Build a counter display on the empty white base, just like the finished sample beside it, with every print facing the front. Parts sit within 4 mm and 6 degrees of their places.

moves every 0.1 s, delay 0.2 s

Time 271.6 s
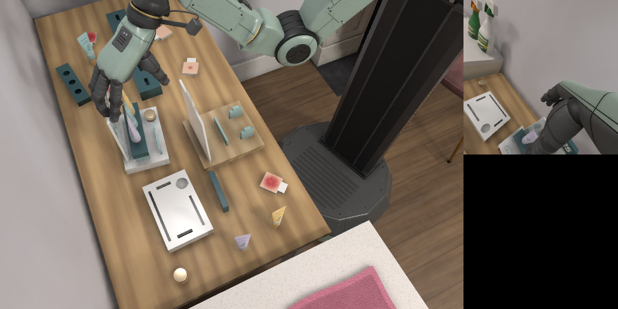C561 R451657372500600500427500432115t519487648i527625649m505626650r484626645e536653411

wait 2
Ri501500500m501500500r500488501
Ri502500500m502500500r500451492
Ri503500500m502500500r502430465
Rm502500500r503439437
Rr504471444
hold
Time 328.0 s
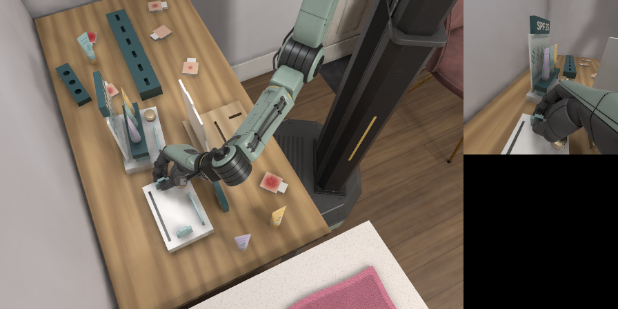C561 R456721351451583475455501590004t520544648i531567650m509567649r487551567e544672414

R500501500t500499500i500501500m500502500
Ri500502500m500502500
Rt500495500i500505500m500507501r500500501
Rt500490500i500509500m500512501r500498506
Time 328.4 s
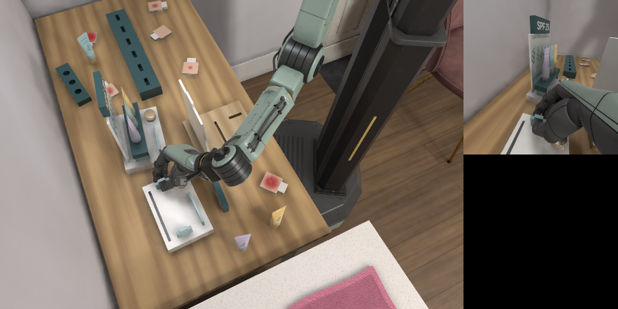C561 R456721351451584475455501590007t520542649i531568650m509568649r487551567e544672414

Rt500489500i500511500m499517501
Rt500489500i500512500m499520501r500499506
Rt500489500i500512500m499521500r500499507
Rt500489500i500512500m499522500r500499506
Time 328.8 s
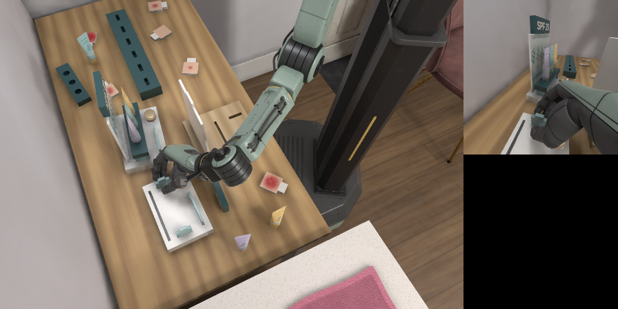C561 R457721351451584475455501590027t520533649i531578650m508579648r487549572e544672414

Rm500505500
Rm501497501r500500502
Rm501492501
hold
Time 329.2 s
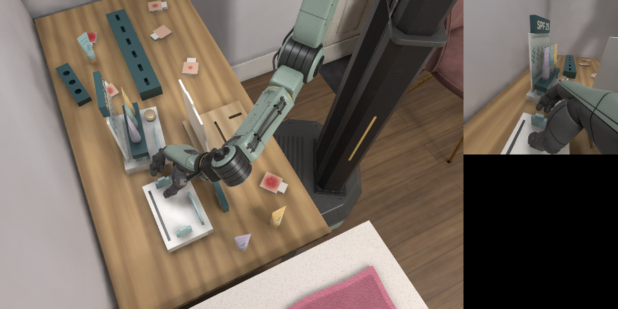C561 R456722351451584475456501590055t520521649i531592650m507599649r487548579e544672414

hold
hold
R500494500
R500485500
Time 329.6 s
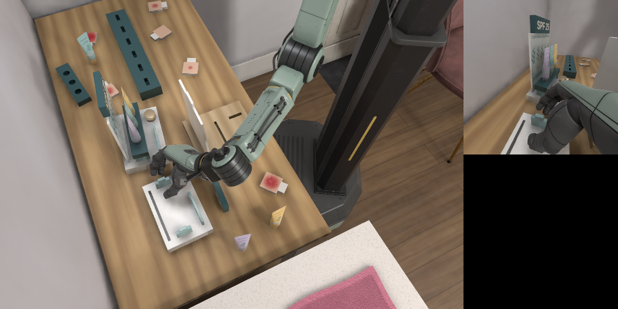C561 R456722351451584475456501590053t520520649i531592650m508592650r487548580e544672414

R500472501500501500500
R499459501
R497448503500500500500
R495441508
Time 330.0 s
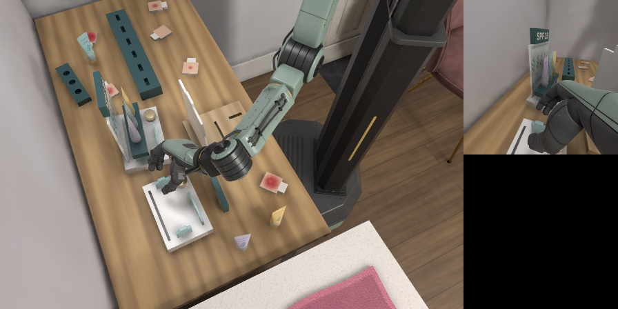C561 R456715351451584475456501590053t520520649i531592650m508592650r487548580e544672414

R491441518501499500500
R486446529501498499500
R482458540501496498500
R479470551502494498500
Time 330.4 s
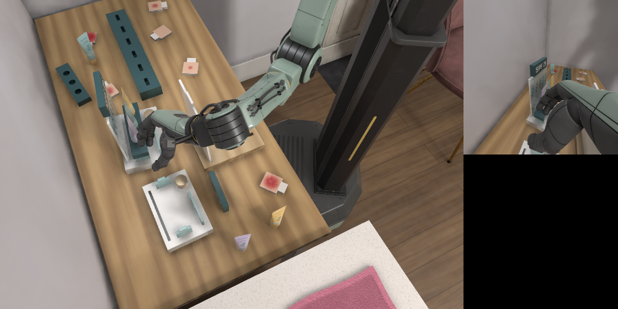C561 R453687357452584475455501589053t520520649i531592650m508592650r487548580e542672413

R479482558503491497500
R480493560504488496500
R481500558505486496500
R482504553506484496500
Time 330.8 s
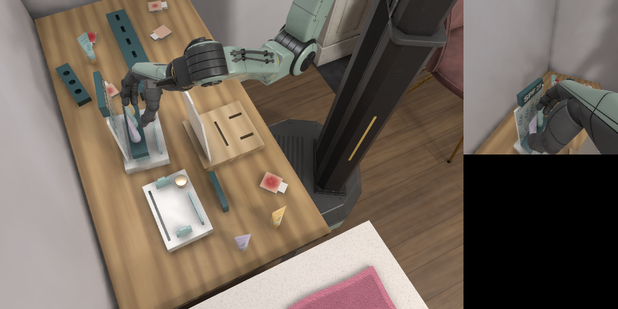C561 R445676380460587472444501583053t520520649i531592650m508592650r487548580e540673422

R482507549507483496500
R480511546508481496500
R477513544509479496500
R474516541511478496500
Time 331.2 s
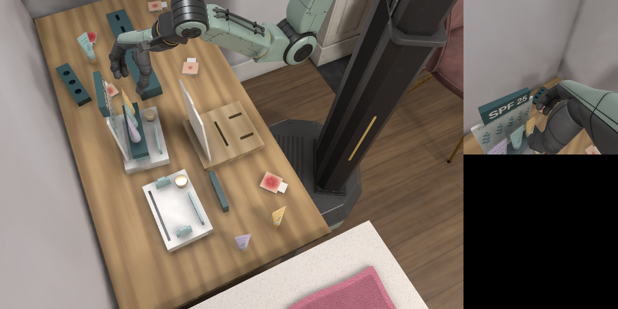C561 R437678403474592471425499566053t520520649i531592650m508592650r487548580e541676433

R470518538512476496500
R467520534512475497500
R465522530512474499500
R462524525512474501500
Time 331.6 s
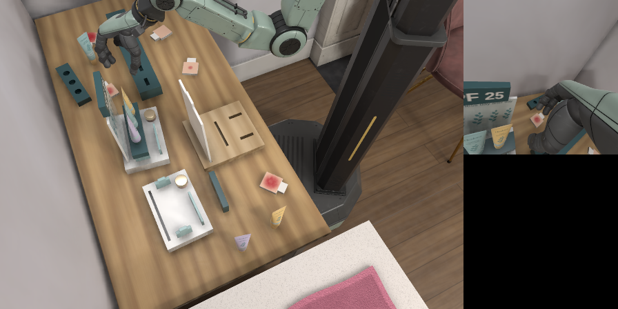C561 R426685421489597480406497534053t520520649i531592650m508592650r487548580e536675439

R460525522512475502500
R459527518512476503500
R458528515511477503500
R459527512510478504500
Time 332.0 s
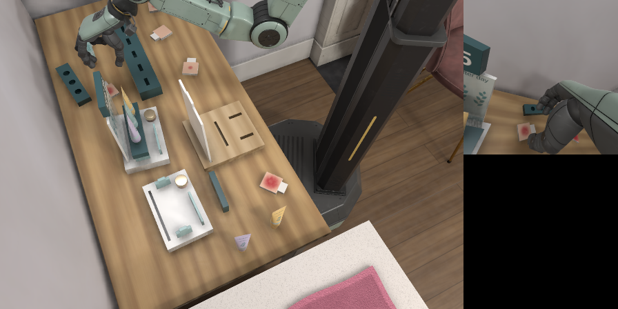C561 R409696433494600495400494494053t520520649i531592650m508592650r487548580e525671443

R462525508508481505500
R465525506507483505500
R468524505506485505500
R472521503505488504500
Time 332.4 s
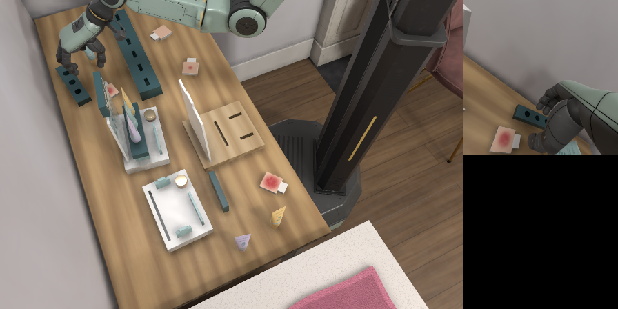C561 R392707438489599507408492462053t520520649i531592650m508592650r487548580e511665447

R474520501504489504500
R476519501503490503500
R481518500502492503500
R486515499502495503500
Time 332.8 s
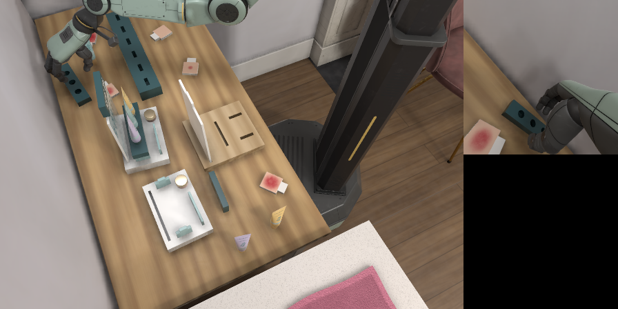C561 R379717441481598511417491445053t520520649i531592650m508592650r487548580e499657449

R493509499501498501500
hold
hold
hold
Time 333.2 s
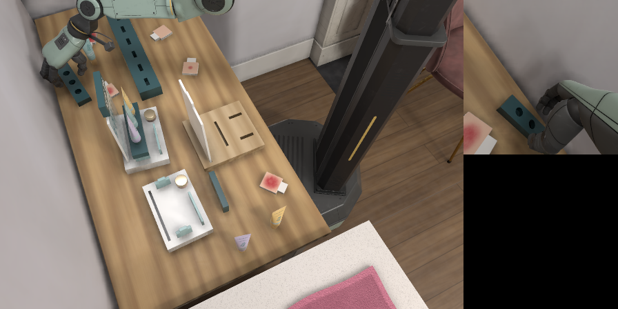C561 R374722441479597512421490439053t520520649i531592650m508592650r487548580e491649450

hold
R500508500
R499516500
R499518500
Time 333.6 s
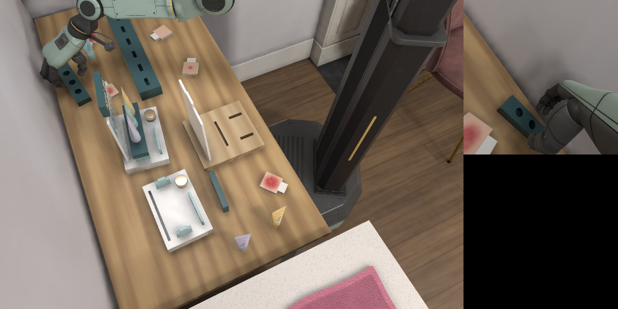C561 R374722441478597512421490439053t520520649i531592650m508592650r487548580e491649450

R500515500
R500508500
hold
hold
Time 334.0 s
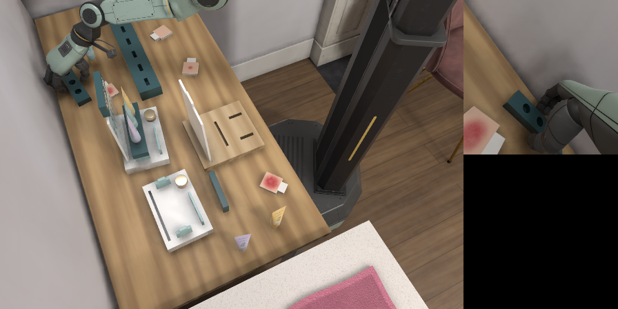C561 R373728441479597512421490440053t520520649i531592650m508592650r487548580e487646450

Rt500499500
Rt500501500i500498500m500498500
Rt500504500i500495500m500495500
R501502500
Rt500505500i500495500m500495500
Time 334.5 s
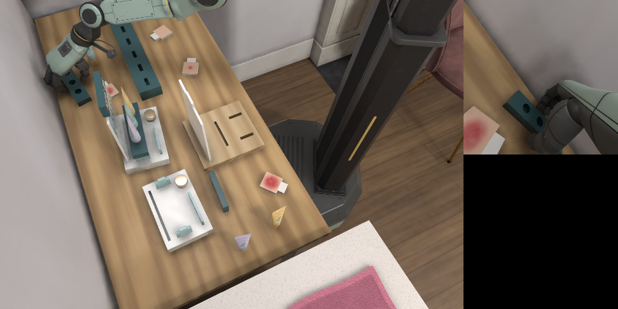C561 R373728441479597512421490440053t520520649i531592650m508592650r487548580e487646450

Rt500505500i500495500m500495500
Rm500495500
Rt501505500i500495500m500495500
Ri499499500m500499500
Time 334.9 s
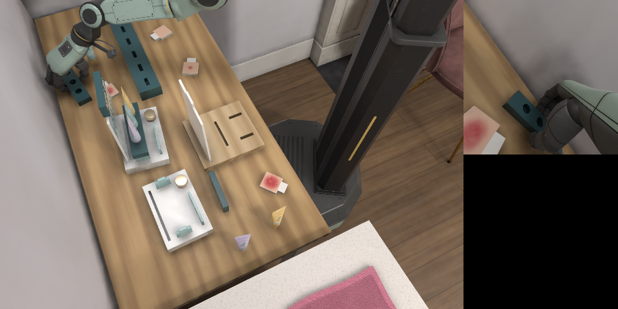C561 R373729441479597512421490440044t519523649i531586650m508586650r487548580e487646450

Rt501511498i499497499m500497498r500500497
Rt502517496i499494498m500494497r500500496
Rt502517496i499493498
R500497499t502517497i499491499m500491498r500500497
R500492499r500500497
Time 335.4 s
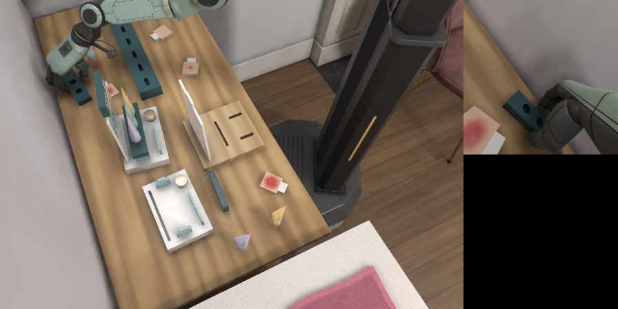C561 R373729441479597512421490440039t519525648i531584650m508584649r487548576e487646450

R500487500r500500497
R501486500t501512498i500494498m499495498r500501497
R500490501m499494498r500501497
Rt501515497i499493498r500501497
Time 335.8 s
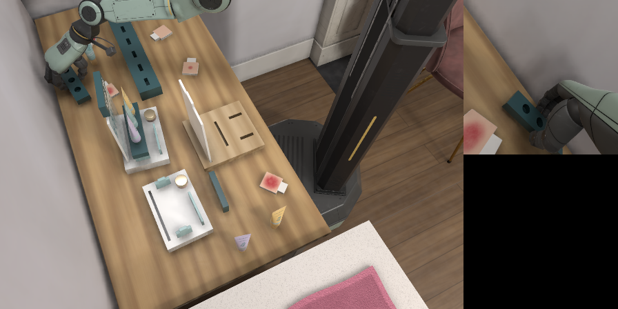C561 R373725441478597512421490439039t519525649i531583650m509583650r487549573e489648450

Rt501517497m500493498r500501497
Ri499492499m500492498
R501497499r500501498
R502487499r500502498
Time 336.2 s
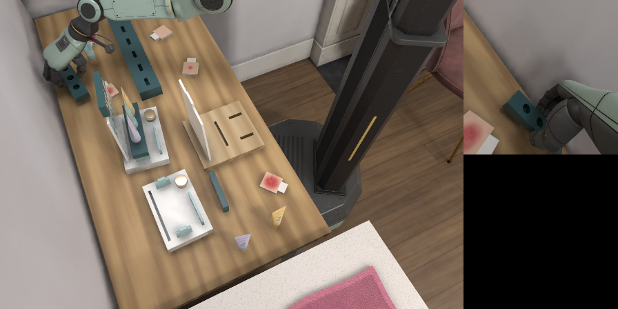C561 R373724441479597512421490440039t519525649i531584650m508584650r487550569e490648450

R504477499
R507468499
R512464498
R516463498
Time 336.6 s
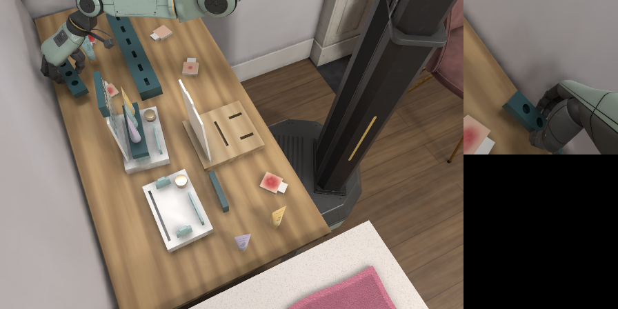C561 R375717441478597512421490439039t519525649i531583650m508584650r487552567e492651450

R520463496
R523464495
R527463494
R532462492
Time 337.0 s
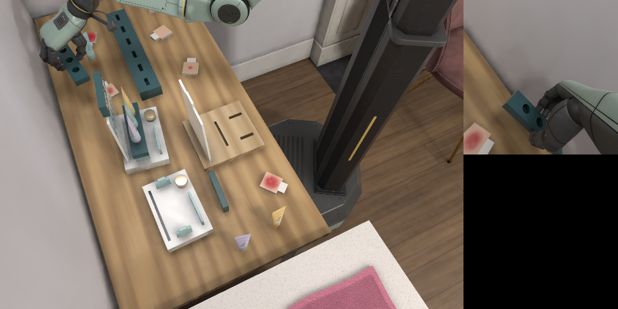C561 R382700439478597512421489440039t519525649i531583650m508584650r487552567e500658449

R535461489
R539462486
R543463483500501499500
R546466479
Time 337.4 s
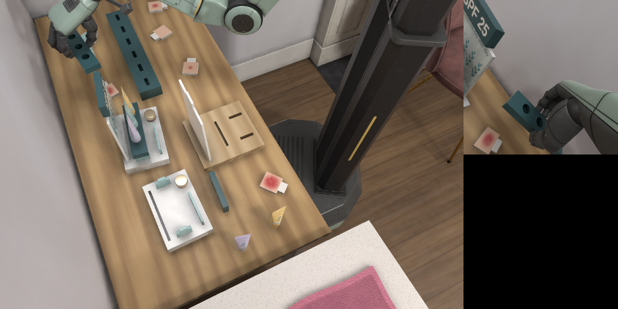C561 R397683436477597512421489440039t519525649i531583650m508584650r487552567e509663447

R548469476
R549473472500501499500
R549477468
R548484463500501498500
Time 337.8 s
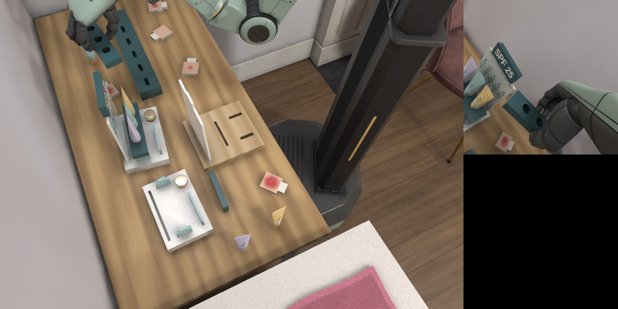C561 R418669426477597512420489441039t519525649i531583650m508584650r487552567e518668444

R547490459500502498500
R543497455
R539503451500501499500
R535510450500502499500
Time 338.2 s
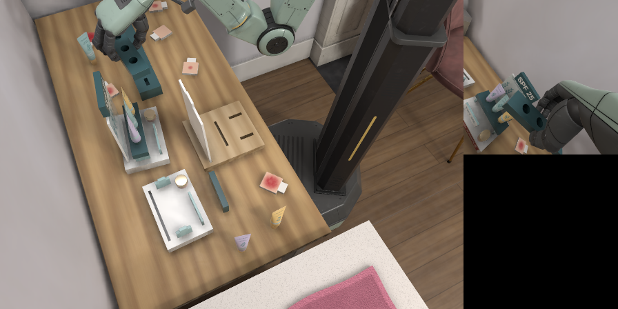C561 R439662410478597513419489443039t519525649i531583650m508584650r487552567e528672438

R531515450500502499500
R526520449500502499500
R521525448500502500500
R518530447500502500500
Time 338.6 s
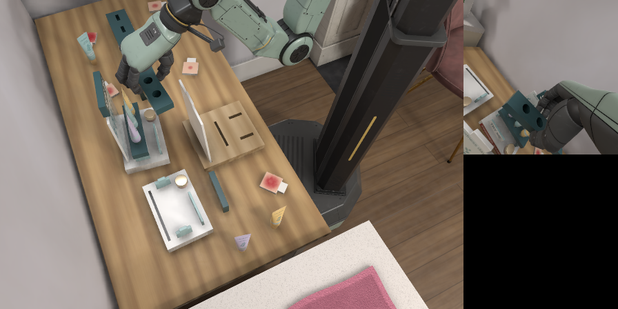C561 R454668388479597514417490445039t519525649i531583650m508584650r487552567e539675432

R515531448499502499500
R511533449499502500500
R508536450499502500500
R506537452499502500500
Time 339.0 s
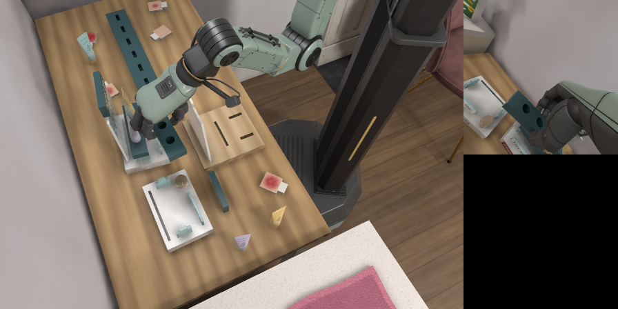C561 R461681365480597516415491449039t519525649i531583650m508584650r487552567e545675427

R504537454499502500500
R502534460
R501530467499501500500
R500523476
